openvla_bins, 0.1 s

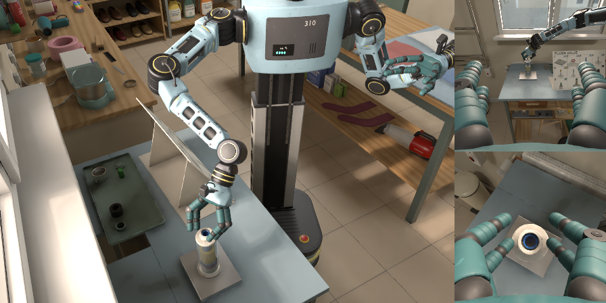R -62 208 1017, -34 94 6, -85 -33 42, 44, tips 19 -30 131, 19 30 131, -19 30 131, -19 -30 131. L 508 -212 1100, -88 38 -29, -46 -55 69, 112, tips 19 66 131, 19 -66 131, -19 -66 131, -19 66 131. Base. Camera 1015, -3 -76 -65

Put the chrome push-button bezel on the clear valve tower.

126 123 124 131 129 127 121 128 126 128 128 130 128 128 130 128 128 126 128 128 128 128 128 128 128 255 128 128 128 128 128 128 128 128 128 128 128 128 128 128 128
